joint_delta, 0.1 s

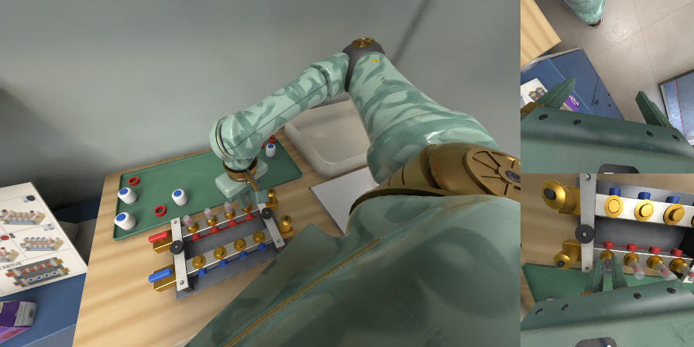R joints 102 51 -107 137 114 -95 114, 316 -187 1005, -2 -1 -100, 0 100 -1, 15. L joints 88 119 -68 137 -118 121 -173, 204 463 1123, 1 1 -100, -50 87 0, 110. Torso joints 377. Base. Head -42 50. Camera 110 -51 1409, 48 -43 -77, -67 -74 0

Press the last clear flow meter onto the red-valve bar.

R486496496497482505497495 L500500500499500500500500 B500500500
